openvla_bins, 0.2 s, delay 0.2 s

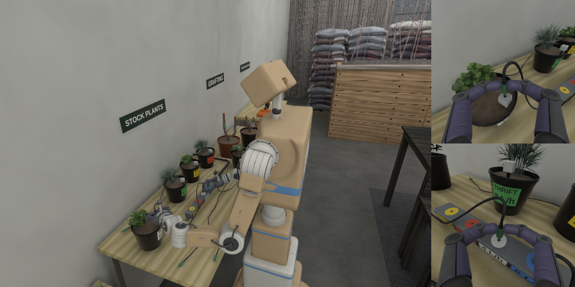R -86 286 1558, -92 38 9, -11 -48 87, 7, tips 0 -16 130, 0 7 130. L -299 334 1186, -54 1 84, 81 -28 52, 7, tips 0 14 130, 0 -10 131. Base. Camera 983, -5 -91 -42

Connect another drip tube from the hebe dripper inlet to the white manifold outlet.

128 131 130 128 128 128 0 128 128 128 128 128 128 128 131 130 128 128 128 0 128 128 128 128 128 128 128 128 128
